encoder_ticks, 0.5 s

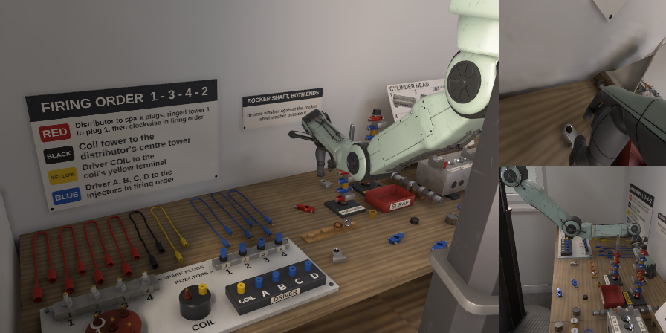R joints -12 43 53 -33 -78 54, 799 53 851, -7 -8 -99, 75 -66 0, 22, tips 22 28 129, 23 85 131, 8 53 89, -13 48 80. Torso joints 645. Base. Camera -559 438 1501, 91 -6 -41, -6 -100 2
1907,2534,2647,1668,1159,2662,22,22,28,129,23,85,131,8,53,89,-13,48,80,645,0,0,2048

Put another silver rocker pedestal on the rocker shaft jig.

1907,2533,2582,1658,1219,2703,20,22,30,129,23,83,131,8,52,89,-13,48,79,645,0,0,2048
